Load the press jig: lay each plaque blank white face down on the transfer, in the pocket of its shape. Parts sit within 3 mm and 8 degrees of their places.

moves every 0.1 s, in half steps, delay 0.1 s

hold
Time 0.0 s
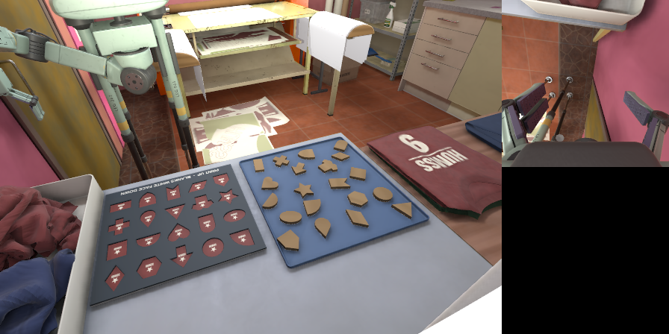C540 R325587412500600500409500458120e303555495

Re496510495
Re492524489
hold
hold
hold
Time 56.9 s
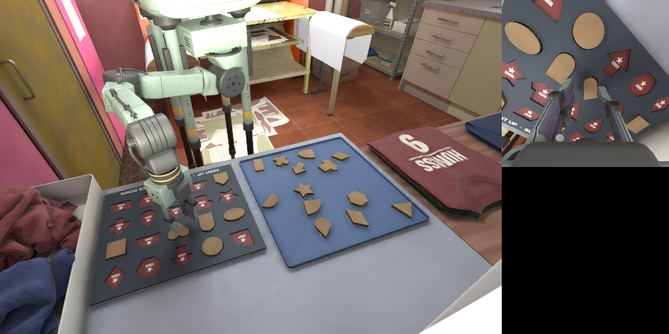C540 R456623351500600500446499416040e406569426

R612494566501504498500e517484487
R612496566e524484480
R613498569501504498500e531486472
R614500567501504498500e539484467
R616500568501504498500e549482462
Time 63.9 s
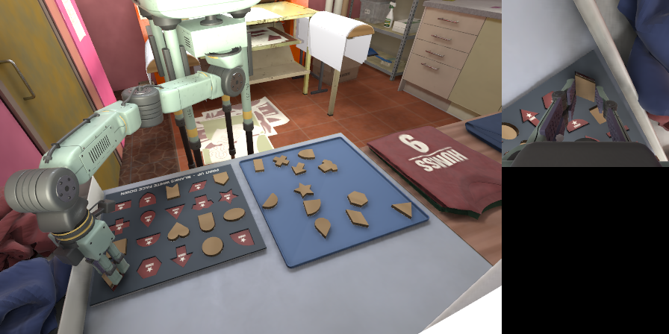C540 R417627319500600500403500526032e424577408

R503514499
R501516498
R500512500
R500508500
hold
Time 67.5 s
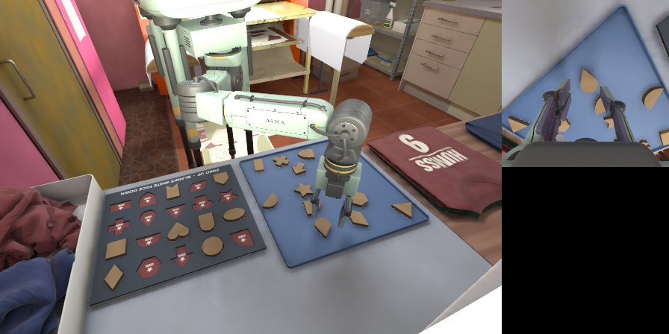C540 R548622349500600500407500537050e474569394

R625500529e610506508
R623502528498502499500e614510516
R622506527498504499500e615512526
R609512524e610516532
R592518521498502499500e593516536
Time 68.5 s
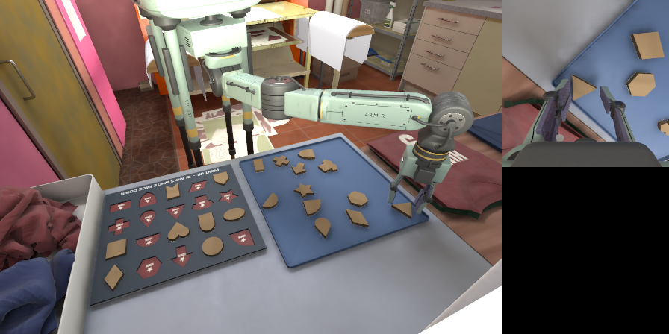C540 R594627359500600500409500540050e516574404

hold
hold
hold
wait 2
R497512501
R497524501
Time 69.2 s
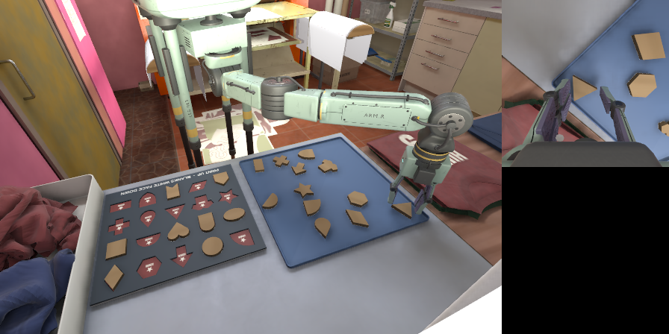C540 R594627359500600500409500540050e515575403

R501522498
R501514498
R500508500
hold
hold
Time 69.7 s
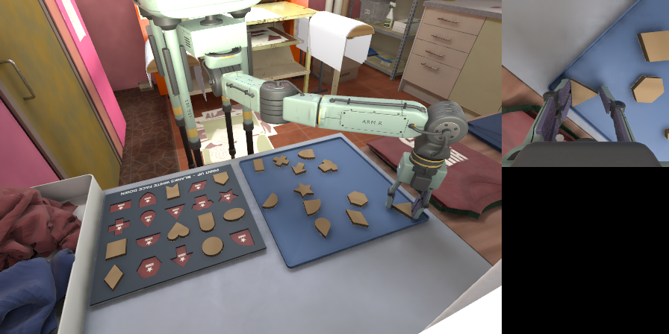C540 R593632359500600500409500540050e515577403

hold
R501500503500500500489
hold
R500498500
hold
R500500500
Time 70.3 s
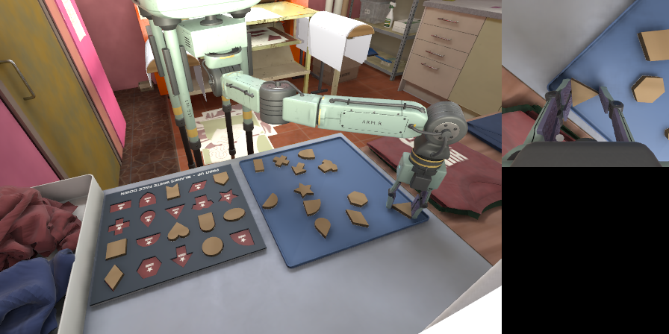C540 R593631359500600500409500540046e514576403

hold
R500492500
R500476500
R496468500
R488470500
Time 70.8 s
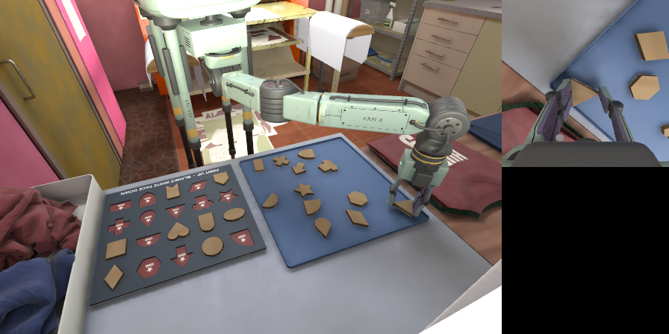C540 R593627359500600500409500540046e514575403

R465474500
R432478503501498498500e415476467
R400482502501496498500e380472462
R380488502502496501500e365476472
R370494503502496501500
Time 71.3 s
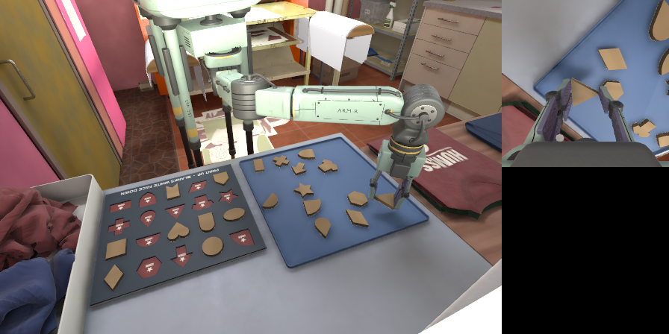C540 R573622360501600499408501538046e489568396

R367498503503494502500
R369500504503494502500e372494502
R366500505502496501500e373492512
R369500504502496501500e380496521
R369502504502494501500e385500528
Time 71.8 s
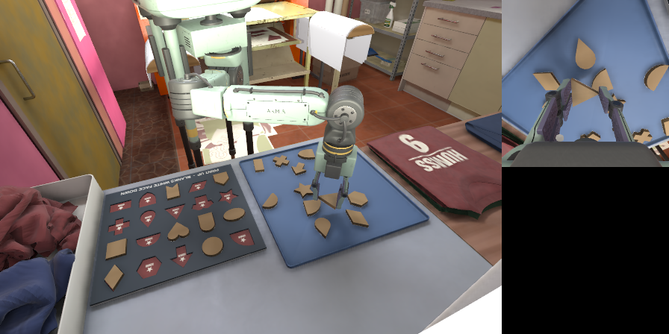C540 R536621361501600499406501534046e453567397

R371500504502494501500e389502536
R367500503502496501500e388502546
R367500503502496501500e396504552
R367502503502494501500e403508556
R371502504502494501500e413508559
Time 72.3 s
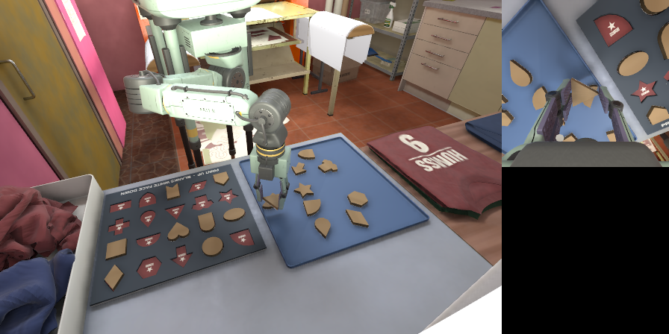C540 R501622362501600499404501529046e424568410

R366500505502496501500e416508566
R366500505502496501500e423508568
R369500504502494501500e430514570
R374502503502494501500e441512567
R372506502499496502500e448510567
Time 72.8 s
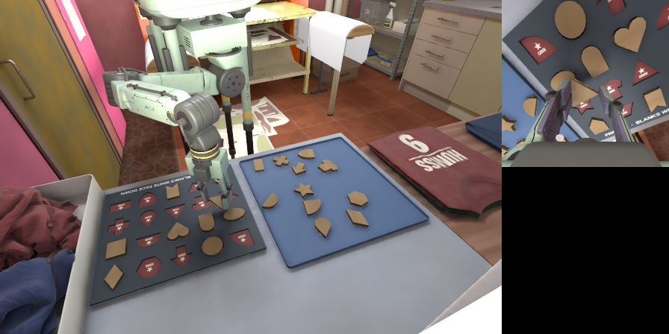C540 R464622363501600500403501524046e403571429

R379510503499496502500e454514564
R395514504502496501500e464518551
R422518502e478516533
R455524501499498502500e488510521
R480522502e493508512
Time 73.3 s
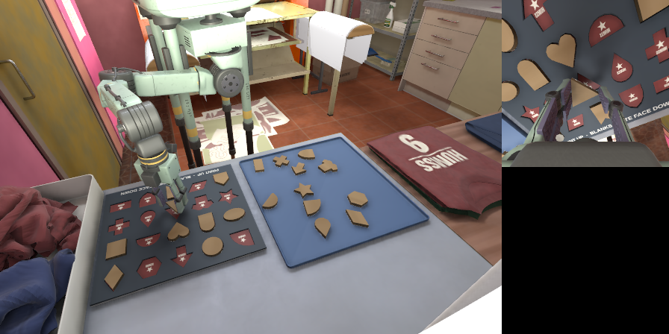C540 R439626364501600500402500521046e394575442

hold
hold
hold
R500506500
R502514501
R502516501
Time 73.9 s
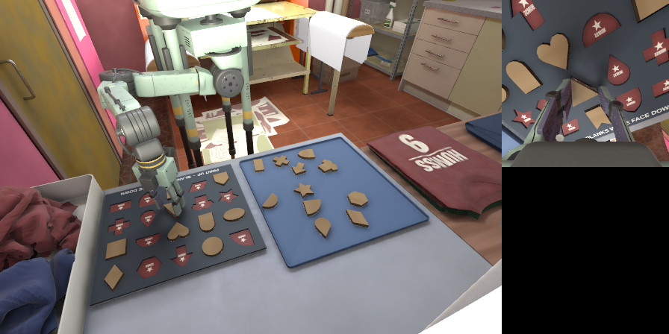C540 R439628364500600500402500521046e394576442

R500512500
R500508500
hold
hold
R500500500500500500510
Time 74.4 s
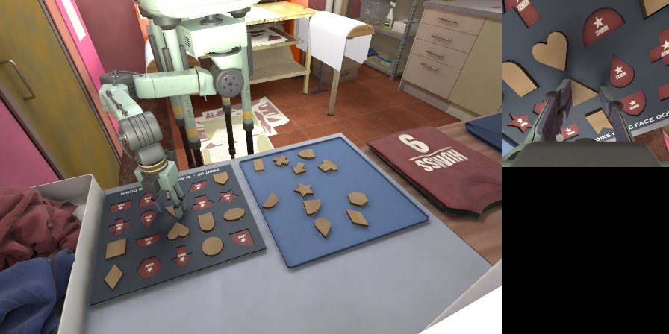C540 R439631364500600500402500521046e393577442

R500500500500500500505
hold
hold
R500498500
R500488500
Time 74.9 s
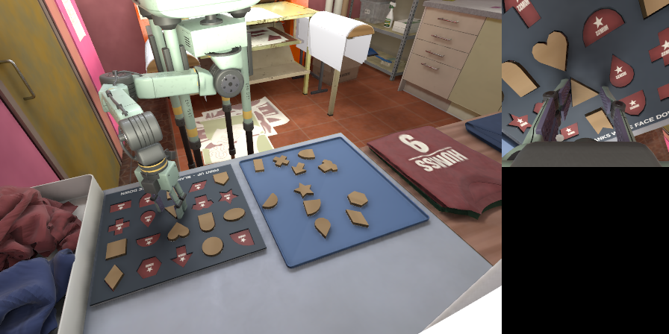C540 R439631364500600500402500521051e393577442

R502476501500500500510
R508472502
R520474503500498500500
R550478507500496500500
R581482514500494500500e519480472
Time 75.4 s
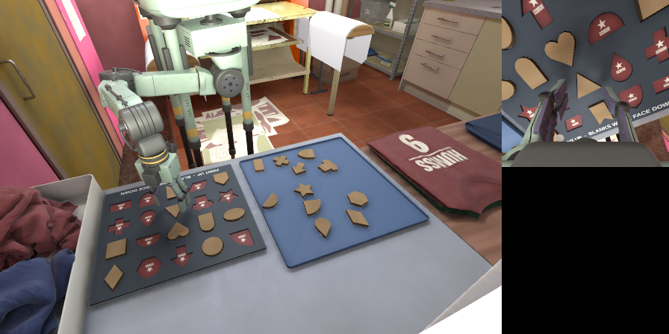C540 R444624365500600500402500519061e395575440

R603486518500492500500e528476461
R617490520500492500500e536484449
R626496520501492498500e544490440
R624500519501490498500e549490439
R621500520500490500500e557490437
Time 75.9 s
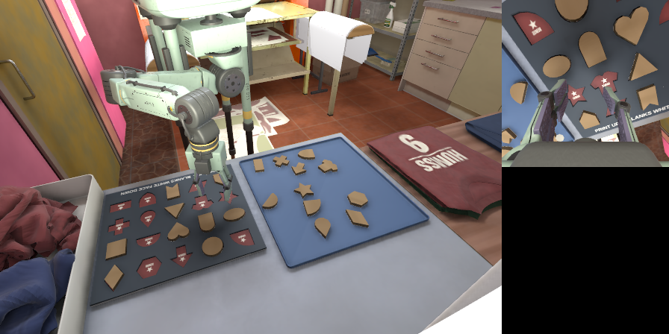C540 R476622371500600500401500511061e406570426

R623500521500492500500e566490435
R623500521501492498500e571488438
R623500521501490498500e577490439
R625502522499490497500e586496440
R623506521498492499500e590496445
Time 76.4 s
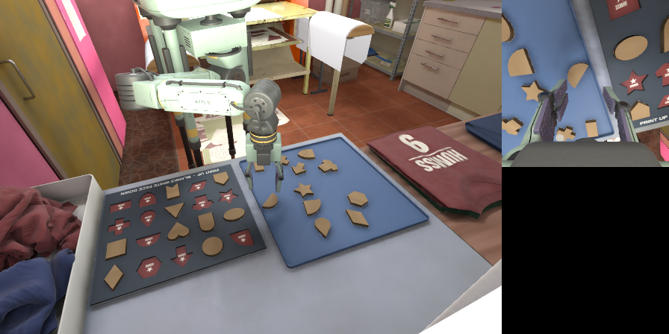C540 R511622377500600500400500502061e427567409

R609512517500492500500e584498455
R592518514501494498500e573504465
R559522510499496497500
R527522505
R511514502
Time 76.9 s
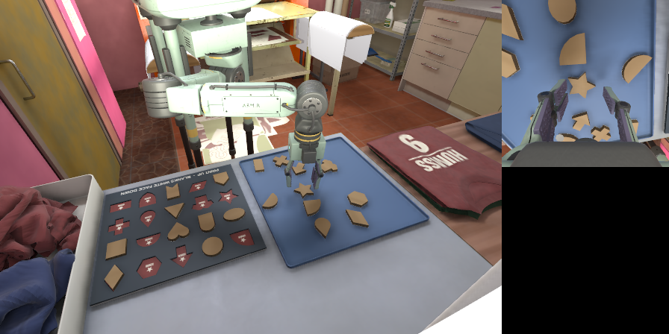C540 R532627380500600500400500498061e443568400

hold
hold
hold
R500512500
R500524500
R500522500
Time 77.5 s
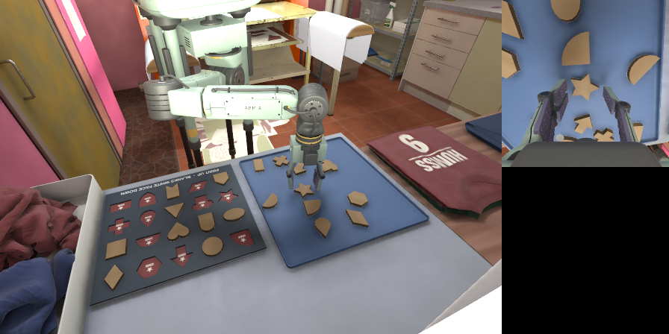C540 R532629380500600500400500498061e443570400

R500514500500500500486
R500508500
hold
hold
hold
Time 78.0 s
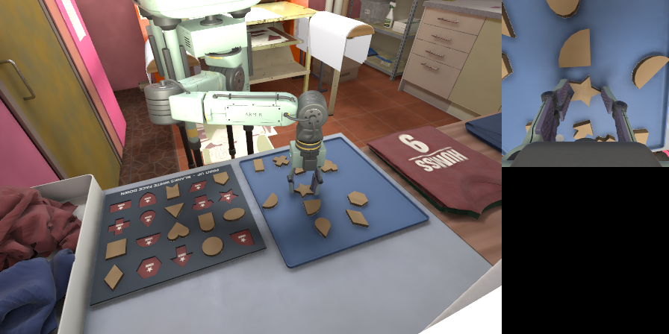C540 R532632380500600500400500498054e443571399

hold
R500496500
R500484500
R498470499
R491468499502496501500
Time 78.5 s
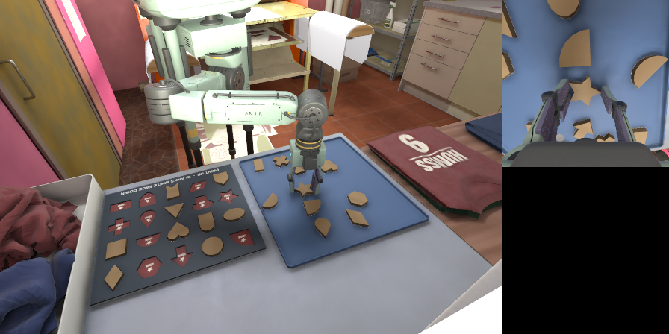C540 R532629380500600500400500498053e443569400

R478472498502492501500e482484510
R447476496500484500500e454490521
R413478494500474500500e425500534
R386486491500466500500e405510548
R370492491500460500500e398516560
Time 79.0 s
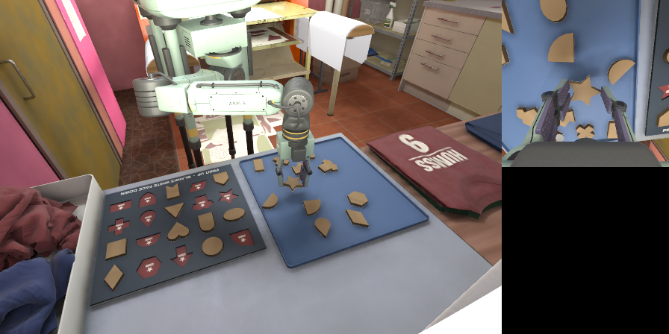C540 R517622379501600500402500482053e428568407

R367500492502458501500e402524565
R367506492501458503500e409528569
R381512491501464503500e426526565
R401518494501468503500e442524556
R433524494501478503500
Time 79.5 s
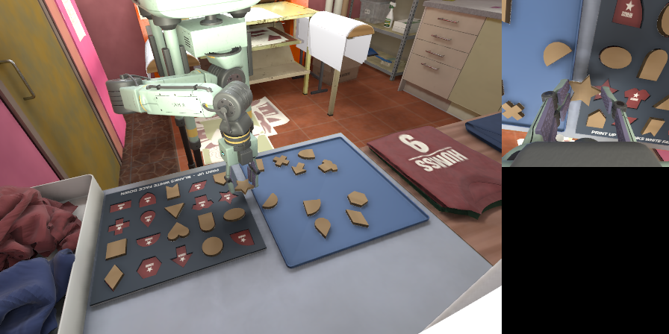C540 R483624377501600500415500447053e405576425

R467524496500490500500
R489516498
hold
hold
R500500500
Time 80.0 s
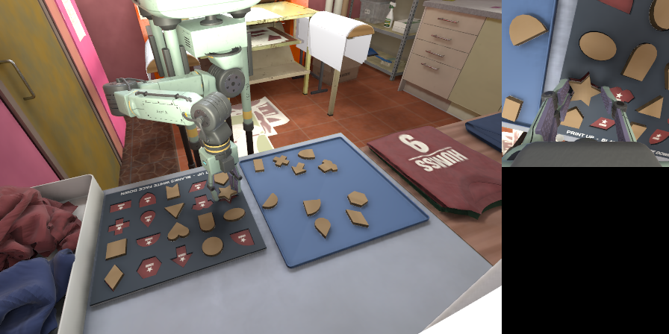C540 R476627376500600500419500441053e402578428

hold
R500504500
R502510501
R502514501
R500516500
R500512500
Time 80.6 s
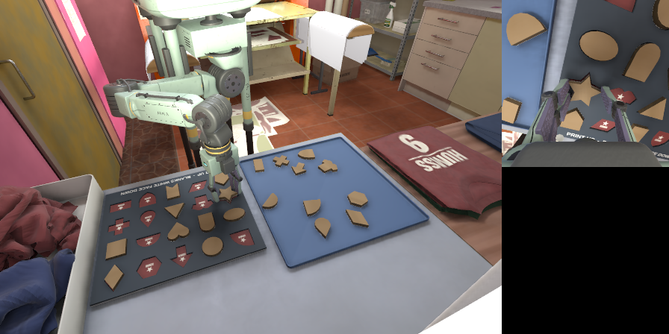C540 R476630376500600500419500441053e402580428

hold
hold
R500500500500500500510
R500500500500500500506
hold
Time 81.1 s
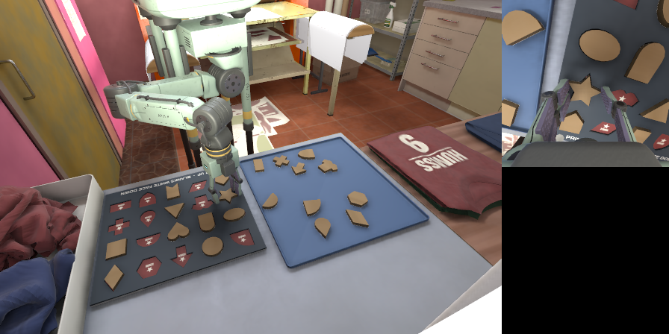C540 R476631376500600500419500441058e402580428

hold
R500498500
R500488500
R500476500
R508472502
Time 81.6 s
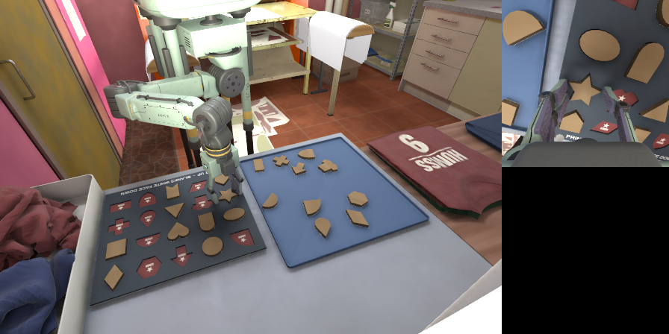C540 R476629376500600500419500441060e402579428

R519474507
R551476517500502500500e523474477
R581480528e541472459
R605486538500504500500e556474447
R617492543500506500500e570476439
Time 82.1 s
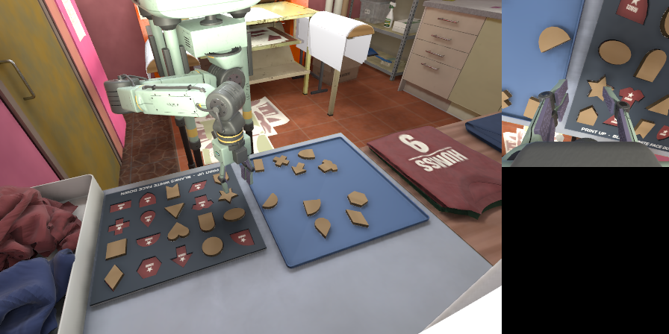C540 R490622381500600500418500442060e411573419

R622496546500504500500e583478436
R623500544500504500500e591480438
R625500545501504498500e598482443
R625500545501506498500e607482448
R623502544e611486455
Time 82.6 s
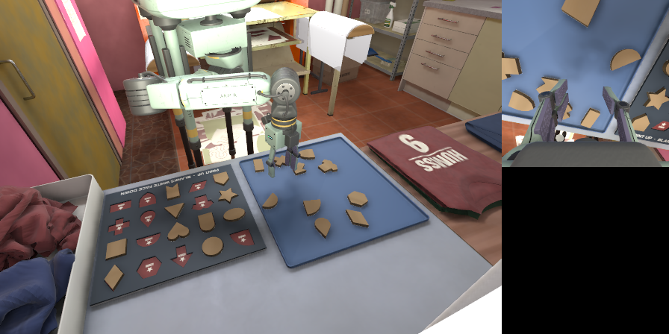C540 R524622394500600500416500446060e438567402

R620506545501504498500e613490464
R612512540499504497500e610494473
R592518533498504499500e590498482
R558520521
R530522511
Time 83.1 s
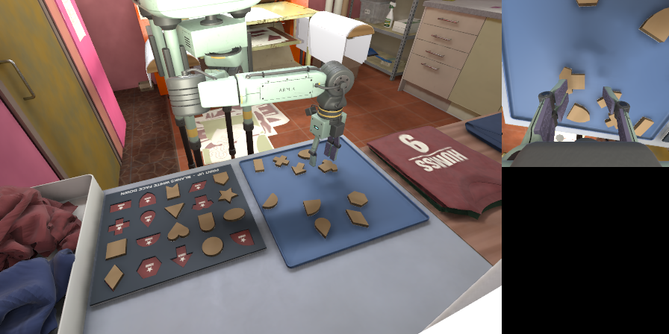C540 R553625405499600500414499450060e465565396

R511514502
R501506498501500498500
R498500499
hold
R500502500
